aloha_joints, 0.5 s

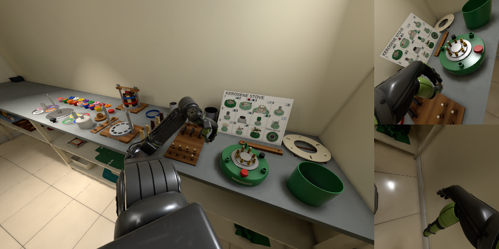R joints -24 13 -1 74 0 -19 0, 224 -325 511, -10 -20 -97, 99 7 -12, 96, tips 15 -12 123, 21 106 124, 4 106 125, -13 107 122, -28 104 102. L joints -14 52 47 126 63 -96 9, 335 461 1026, 0 0 -100, -100 -7 0, 4, tips 15 -37 124, 23 -56 125, 6 -55 125, -10 -42 57, -22 -42 51. Torso joints 451. Base. Head 66 35. Camera 54 82 1437, 33 75 -57, 92 -40 0
[-0.238, 0.910, 0.824, 2.203, 1.102, -1.677, 0.154, 0.04, 0.015, -0.037, 0.124, 0.023, -0.056, 0.125, 0.006, -0.055, 0.125, -0.010, -0.042, 0.057, -0.022, -0.042, 0.051, -0.426, 0.224, -0.011, 1.294, 0.009, -0.332, 0.002, 1.00, 0.015, -0.012, 0.123, 0.021, 0.106, 0.124, 0.004, 0.106, 0.125, -0.013, 0.107, 0.122, -0.028, 0.104, 0.102, 0.451, 0.000, 0.000, 0.000, 1.157, 0.610]

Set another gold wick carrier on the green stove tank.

[0.256, 1.204, 0.071, 2.069, 1.091, -1.451, 0.460, 0.00, 0.015, -0.047, 0.121, 0.022, -0.050, 0.123, 0.006, -0.050, 0.123, -0.010, -0.043, 0.056, -0.021, -0.042, 0.051, -0.426, 0.224, -0.011, 1.294, 0.009, -0.332, 0.002, 1.00, 0.015, -0.012, 0.123, 0.021, 0.106, 0.124, 0.004, 0.106, 0.125, -0.013, 0.107, 0.122, -0.028, 0.104, 0.102, 0.451, 0.000, 0.000, 0.000, 1.157, 0.609]
